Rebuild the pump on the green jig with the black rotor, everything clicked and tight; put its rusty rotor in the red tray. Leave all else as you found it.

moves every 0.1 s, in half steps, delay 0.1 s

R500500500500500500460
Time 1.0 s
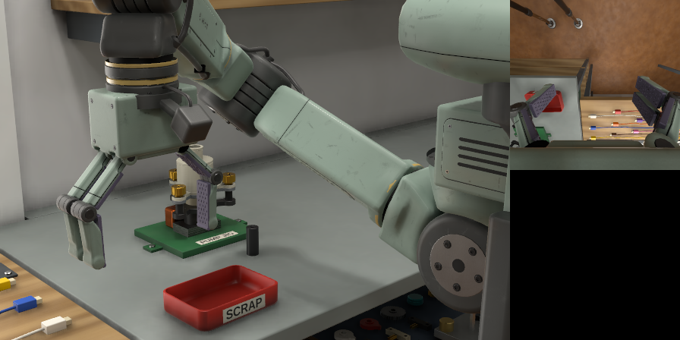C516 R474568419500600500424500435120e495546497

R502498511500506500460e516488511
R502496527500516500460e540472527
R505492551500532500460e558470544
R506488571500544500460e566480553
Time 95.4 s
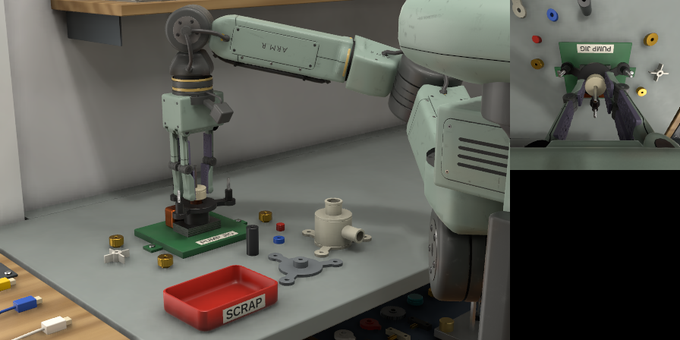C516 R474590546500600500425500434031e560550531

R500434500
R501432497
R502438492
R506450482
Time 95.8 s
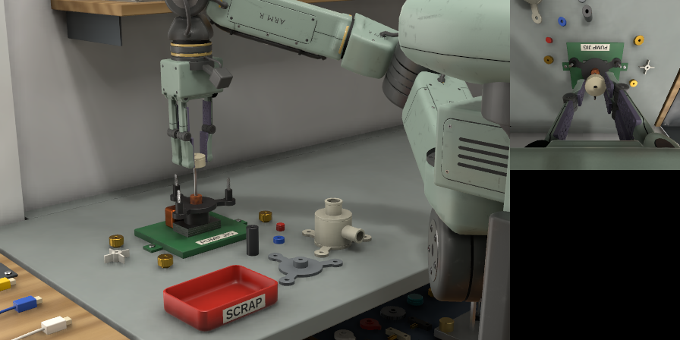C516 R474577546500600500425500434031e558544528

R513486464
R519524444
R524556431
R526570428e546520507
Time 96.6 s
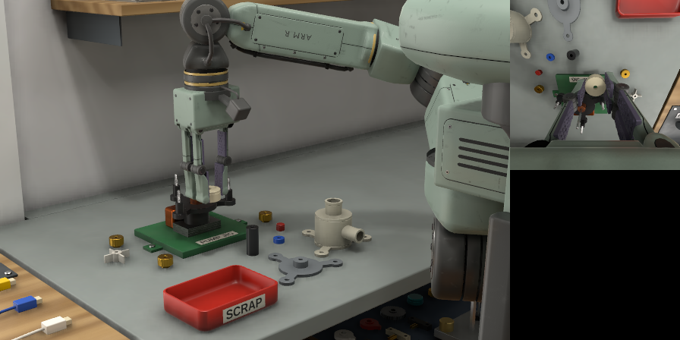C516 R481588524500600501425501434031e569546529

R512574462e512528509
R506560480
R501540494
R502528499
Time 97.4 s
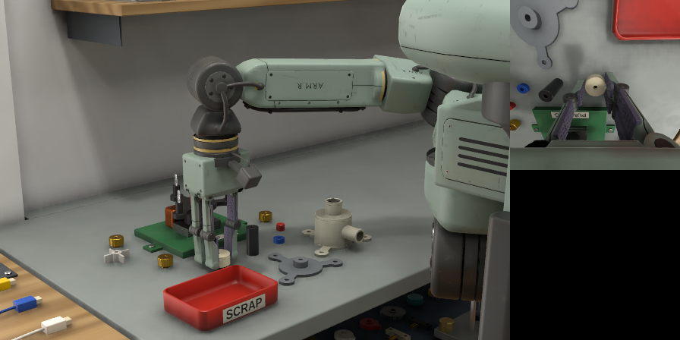C516 R484608515500600500425500434031e573554531

hold
hold
hold
hold
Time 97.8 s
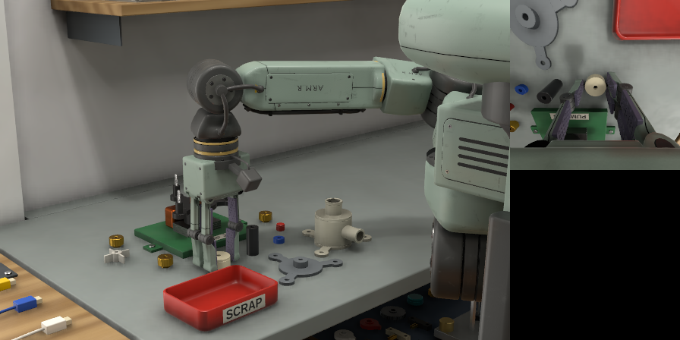C516 R484608515500600500425500434043e573554531

hold
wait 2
R500478500
R499456503
R494432520
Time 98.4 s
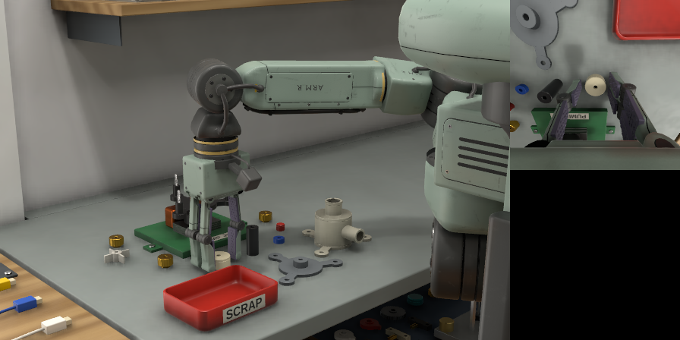C516 R484605515500600500425500434046e573552531

R486418539500500500485
R480414559
R476420569
R477440566
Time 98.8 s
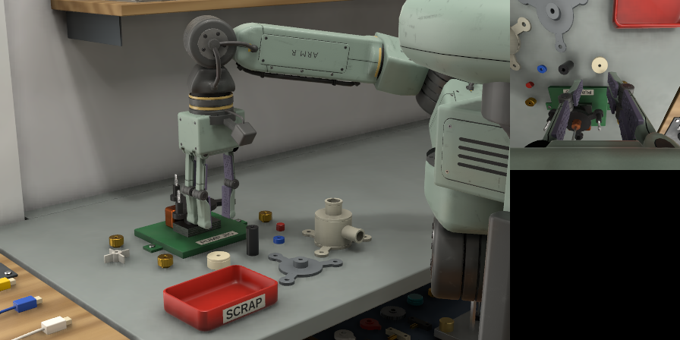C516 R482591522500600500425500434038e570548530

R479454562
R481476556
R480492559
R481514556
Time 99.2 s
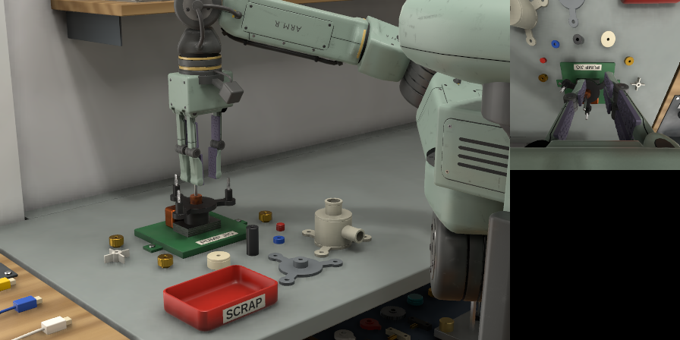C516 R477581535500600500425500434030e564545529

R482528551
R489542535
R494546518
R499542506e508512505
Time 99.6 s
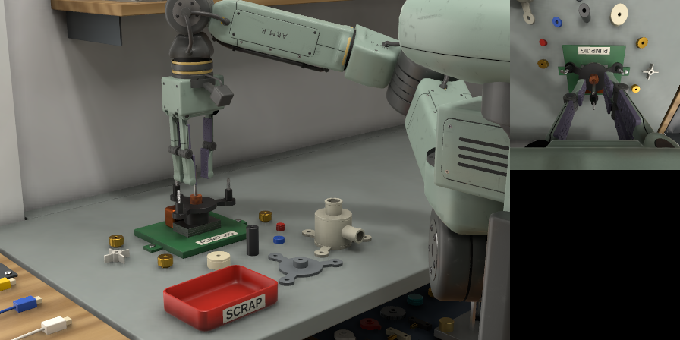C516 R474586545500600500425500434030e560549530

R499530503
R500518500500500500500
R499512498
R500508500
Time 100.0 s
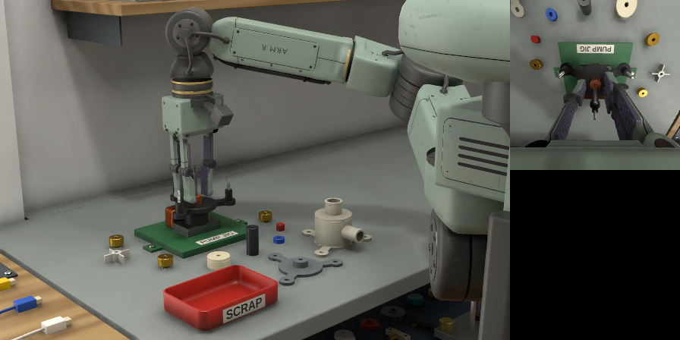C516 R474593546500600500425500434030e561551531

hold
R500502500
R500502500500500500479
hold
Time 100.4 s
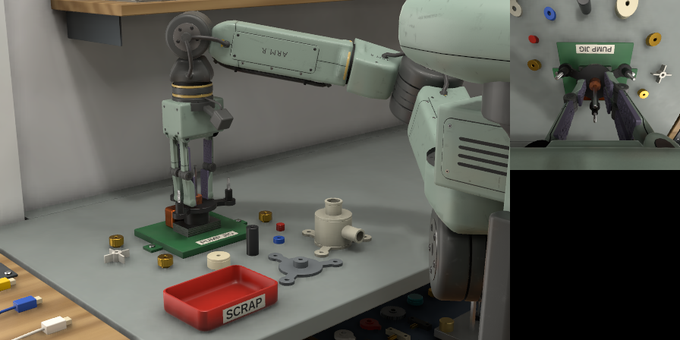C516 R474594546500600500425500434030e561552531

hold
hold
hold
hold
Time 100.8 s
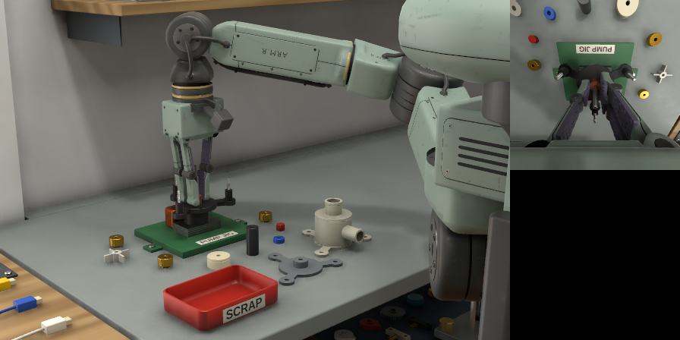C516 R474594546500600500425500434017e561552532

hold
hold
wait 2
R500480500
R500462500
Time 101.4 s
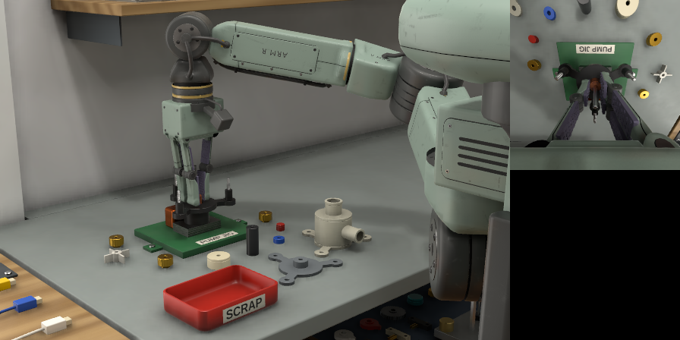C516 R474594546500600500425500434016e561552532

R499446498
R499442498
R500440500
R500438500
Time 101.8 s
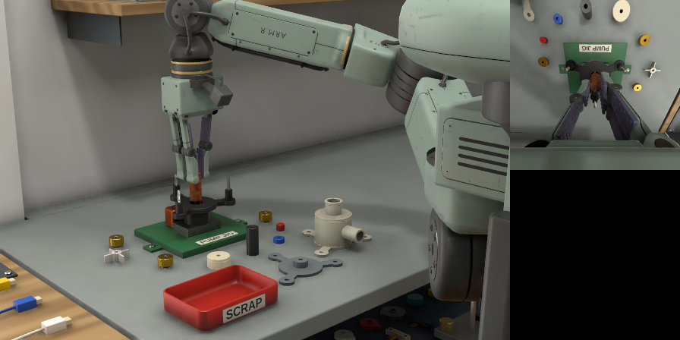C516 R474582546500600500425500434016e559546529

R500440500
R499440498
R499440498
R500442493
